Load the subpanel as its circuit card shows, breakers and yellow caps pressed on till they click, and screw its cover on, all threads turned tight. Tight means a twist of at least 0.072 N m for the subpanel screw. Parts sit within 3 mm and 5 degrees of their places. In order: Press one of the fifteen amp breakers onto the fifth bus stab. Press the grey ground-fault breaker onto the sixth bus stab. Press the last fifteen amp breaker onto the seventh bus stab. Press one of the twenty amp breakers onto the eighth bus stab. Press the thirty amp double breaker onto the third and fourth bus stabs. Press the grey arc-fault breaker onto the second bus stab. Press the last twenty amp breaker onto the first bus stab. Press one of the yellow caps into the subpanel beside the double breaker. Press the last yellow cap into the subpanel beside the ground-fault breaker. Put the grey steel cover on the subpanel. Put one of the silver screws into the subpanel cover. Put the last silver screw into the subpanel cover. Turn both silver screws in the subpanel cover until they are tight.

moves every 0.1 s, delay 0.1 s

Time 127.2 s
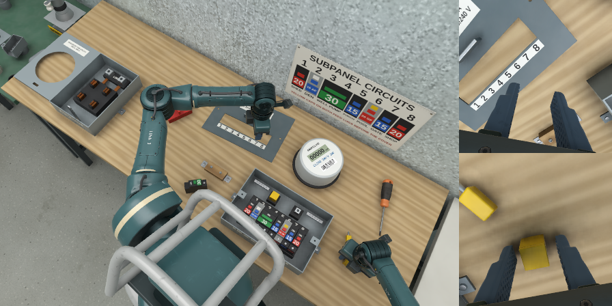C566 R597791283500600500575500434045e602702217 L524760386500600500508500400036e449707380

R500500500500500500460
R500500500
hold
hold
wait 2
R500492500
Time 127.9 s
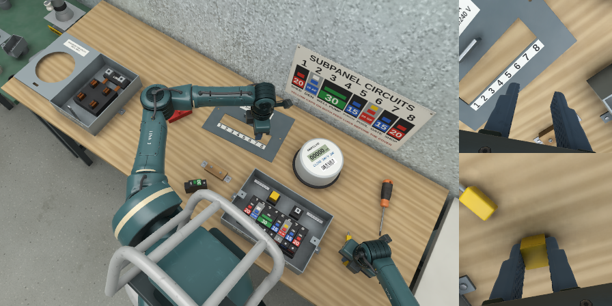C566 R597791283500600500575500434024e602702217 L524760386500600500508500400036e449707380

R500481500
R500465500e498481493
R499453500
R496447504
R490450510499499501500 L500500500
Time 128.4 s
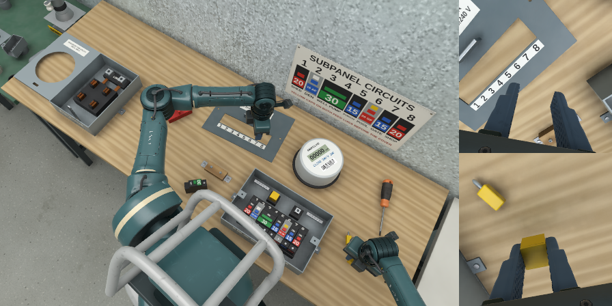C566 R597774283501600500575500434024e601693213 L524760386500600500508500400036e449708380

R480462521499498501500
R470476532500497500500
R463490541500496500500e495490545
R457497547500495500500e491492554
R455501548500495500500e487496556
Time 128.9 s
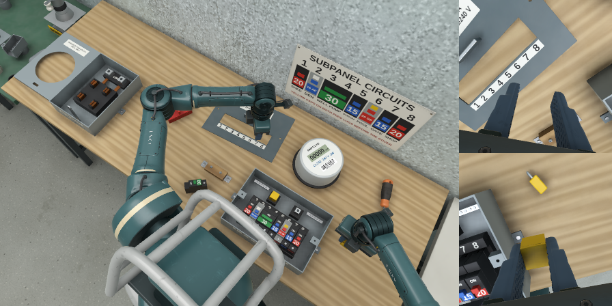C566 R583760298500600499578499437024e598686231 L524760386500600500508500400036e449707380

R455502548501495500500
R459504544501496500500
R464509539501496500500
R474517528
R484522518501498500500
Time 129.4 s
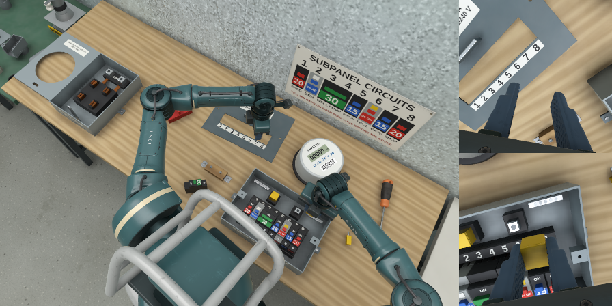C566 R561763320501600499583499444024e588689256 L524760386500600500508500400036e449708380

R494521508
R498516502
R500509499
hold
hold
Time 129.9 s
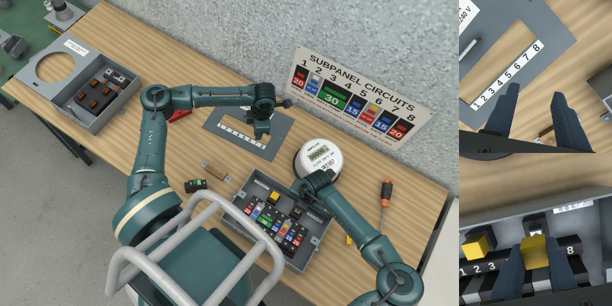C566 R558771323501600500583499445024e587693259 L524760386500600500508500400036e449708380

hold
R500501500
R500504499
R499509499
R499513499
R500518499
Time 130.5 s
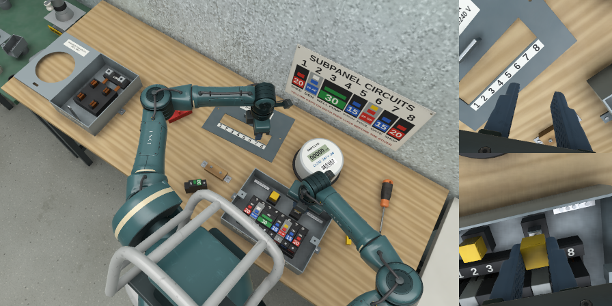C566 R558774323501600500583500445024e587694259 L524760386500600500508500400036e449708380

R500521499
R500522500
R500520501
R500518500
R500514500
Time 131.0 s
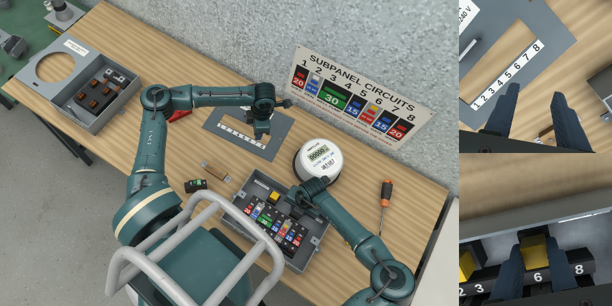C566 R558783323501600500583499445024e587700261 L524760386500600500508500400036e449707380

R500511500
R500507500
R500502500
R500497500
R500496500
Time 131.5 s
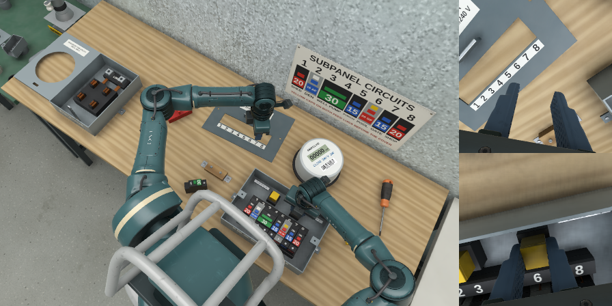C566 R558783323501600500583499445024e587700261 L524761386500600500508500400036e449708380

hold
hold
hold
R500496500501500500512
hold
hold
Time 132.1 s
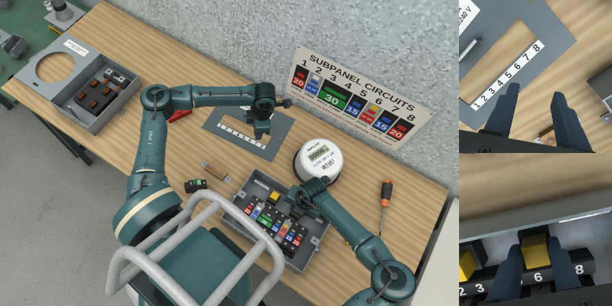C566 R558782323501600501583500445036e588699260 L524760386500600500508500400036e449707380

hold
hold
hold
R500493500 L499500508500505500497
R500484500e499487499 L498501519500511500494
R501470500 L496502535499519500500
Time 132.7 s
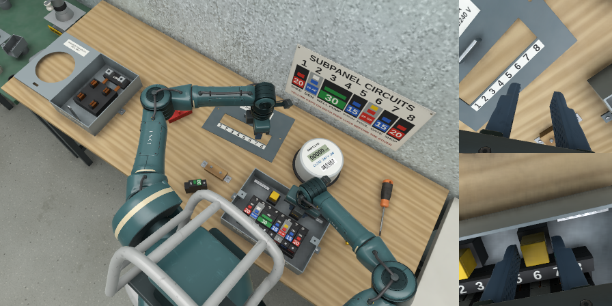C566 R558780323501600501583500445036e588697260 L524760389500600500503500400030e449708380

R504461498499498500500 L495503548499526500500
R514461493499492500500 L495507553500528500500
R525469488500486500500 L496512549500527500500e512500499
R538481482500480500500 L497520535500520500500
R549491477500475500500 L498525523501513500500
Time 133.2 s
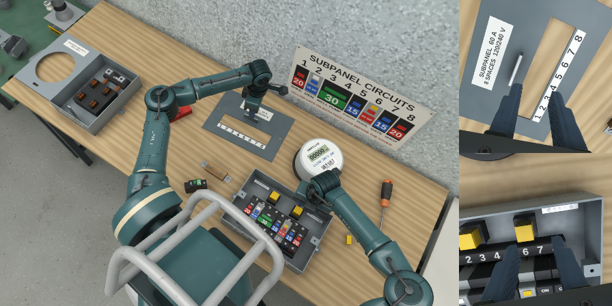C566 R565763319501600501591500458036e592688250 L521764413500600499460499408030e454709379

R553498475499472500500 L499524510501506500500
R555499474499470500500 L500517503
R555499474500470500500 L500509500
R555500474500470500500
R556500474500470499500
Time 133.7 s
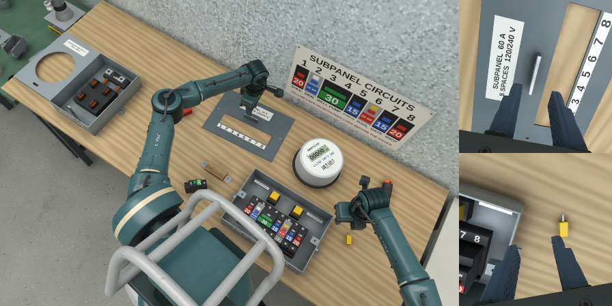C566 R594761306500600500600500508036e599692231 L520773416500600500453500412030e455712379

R555500474500470499500e504503476
R556499474500470499500
R554498475500470500500
R550499476500472500500
R546499479500475499500
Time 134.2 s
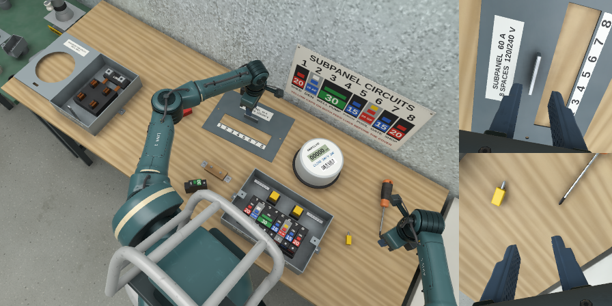C566 R623761293499600500581500558036e601696222 L520773416500600500453500412030e455712379

R534500484499481499500
R522500490500488499500
R510500496500494500500
hold
hold
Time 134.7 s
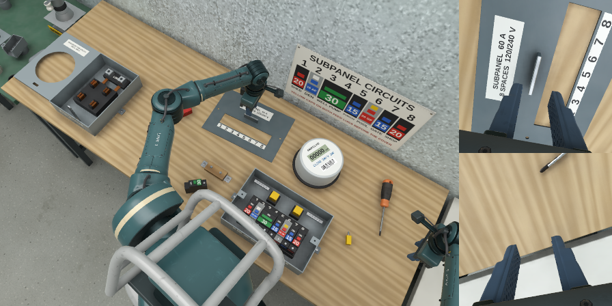C566 R636761287499600500565500576036e602697222 L520773416500600500453500412030e455712379

R499500500500500499500
hold
hold
L501506500
L502513500
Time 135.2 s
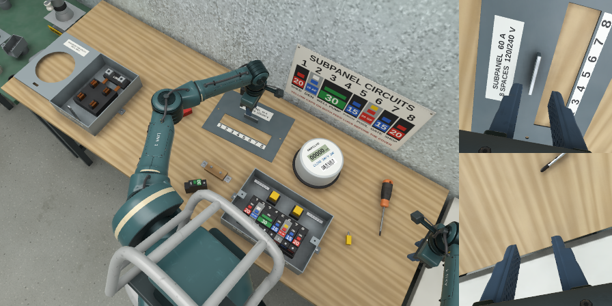C566 R636761287500600500565500576036e602697221 L520773416500600500453500412030e456712379

L502523500
L502529501500500499500
L501530501
L501525500
L500518500
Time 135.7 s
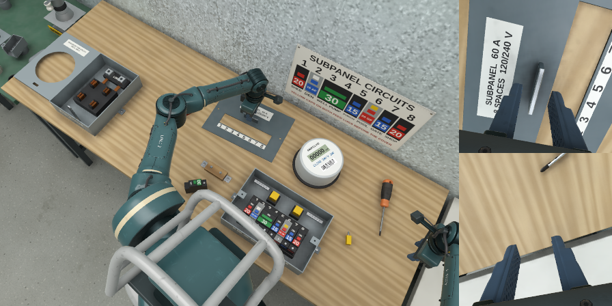C566 R636761287500600500565500576036e602697221 L521787417501600500453500412030e458718378

L500511500
L500505500
hold
hold
L500500500500500500470
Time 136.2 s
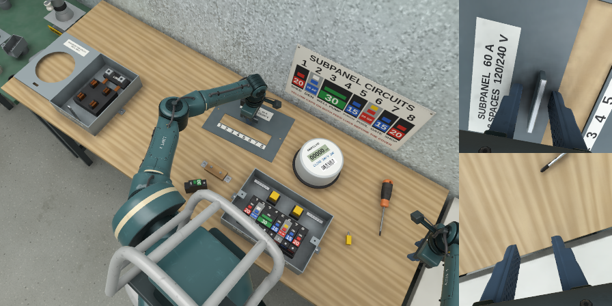C566 R636761287500600500565500576036e602697221 L521791417501600500453500412030e459720378

hold
hold
hold
hold
hold
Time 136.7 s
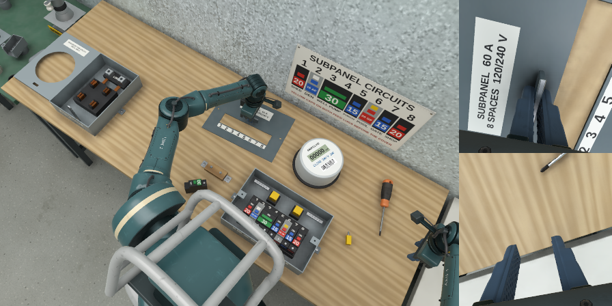C566 R636761287500600500565500576036e602697221 L521791417501600500453501412005e458720378

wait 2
L500492500
L500483500e498490502
L500466501e495482503
L500452499
L501445496
